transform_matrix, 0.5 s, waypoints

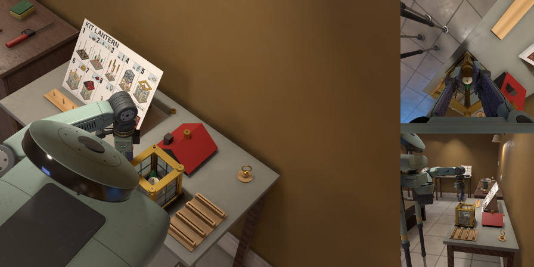R 474 167 193, 0 0 -100, 83 55 0, 23. Base. Camera -302 -489 1504, 58 30 -75, 54 -84 8
matrix: -0.554 0.833 0.002 0.474 0.833 0.554 -0.002 0.167 -0.002 0.000 -1.000 0.193; gripper: 0.023
base: 0.000 0.000 0.000

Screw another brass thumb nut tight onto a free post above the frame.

matrix: -0.553 0.833 0.002 0.474 0.833 0.553 -0.002 0.166 -0.003 0.001 -1.000 0.186; gripper: 0.019
